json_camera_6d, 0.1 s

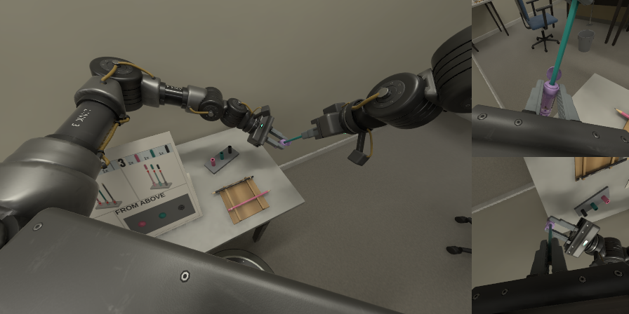R 209 -65 455, -30 12 95, -93 20 -32, 6. L 169 -52 574, 86 45 24, -40 88 -25, 23. Base. Head 14 52. Camera 549, 0 -62 -78
{"right": {"position": [0.209, -0.065, 0.455], "rotation": [0.228, 0.973, -0.045, -0.925, 0.202, -0.322], "gripper": 0.006}, "left": {"position": [0.169, -0.052, 0.574], "rotation": [0.325, -0.120, -0.938, -0.397, 0.883, -0.251], "gripper": 0.023}, "base": [0.000, 0.000, 0.000], "head": [0.250, 0.901]}

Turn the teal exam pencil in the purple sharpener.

{"right": {"position": [0.208, -0.064, 0.460], "rotation": [0.227, 0.973, -0.044, -0.925, 0.201, -0.323], "gripper": 0.021}, "left": {"position": [0.171, -0.052, 0.569], "rotation": [0.312, -0.122, -0.942, -0.399, 0.883, -0.246], "gripper": 0.000}, "base": [0.000, 0.000, 0.000], "head": [0.249, 0.901]}
